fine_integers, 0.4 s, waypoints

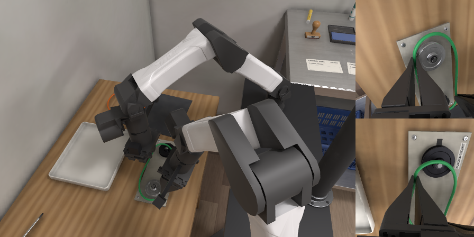R 407 -53 38, -8 2 -100, -99 7 8, 4. L 336 74 31, 34 -3 -94, 93 -14 34, 4. Camera 194 410 707, 19 -66 -73, -97 -24 -3
40677,-5267,3811,21142,-22645,-1056,410,33608,7395,3117,21707,18775,3603,416

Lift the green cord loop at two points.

40655,-5243,3666,21142,-22645,-1056,183,33477,7557,2759,21731,18788,3607,220
